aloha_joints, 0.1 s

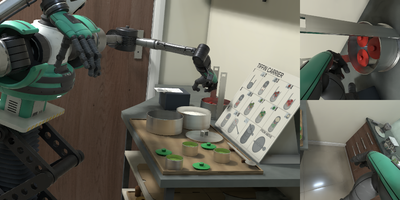R joints 121 99 -57 137 -81 103 -133, 327 -335 311, -1 0 -100, 98 -18 -1, 96, tips 15 -12 123, 21 106 124, 4 106 125, -13 107 122, -28 104 102. L joints 98 77 -90 89 45 -93 41, 478 594 97, -47 36 -80, -72 -69 11, 13, tips 17 -27 107, 18 -67 108, 7 -44 74, -10 -40 66, -22 -40 58. Torso joints 184. Base. Camera 838 -1458 535, -26 94 -23, 95 29 8
[1.712, 1.347, -1.562, 1.555, 0.781, -1.626, 0.719, 0.14, 0.017, -0.027, 0.107, 0.018, -0.067, 0.108, 0.007, -0.044, 0.074, -0.010, -0.040, 0.066, -0.022, -0.040, 0.058, 2.107, 1.736, -1.003, 2.388, -1.415, 1.792, -2.326, 1.00, 0.015, -0.012, 0.123, 0.021, 0.106, 0.124, 0.004, 0.106, 0.125, -0.013, 0.107, 0.122, -0.028, 0.104, 0.102, 0.184, 0.000, 0.000, 0.000]

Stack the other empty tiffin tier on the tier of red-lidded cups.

[1.707, 1.393, -1.554, 1.647, 0.788, -1.668, 0.748, 0.13, 0.017, -0.027, 0.107, 0.018, -0.067, 0.108, 0.007, -0.044, 0.074, -0.010, -0.040, 0.065, -0.022, -0.039, 0.059, 2.106, 1.735, -1.004, 2.387, -1.416, 1.791, -2.325, 1.00, 0.015, -0.012, 0.123, 0.021, 0.106, 0.124, 0.004, 0.106, 0.125, -0.013, 0.107, 0.122, -0.028, 0.104, 0.102, 0.184, 0.000, 0.000, 0.000]
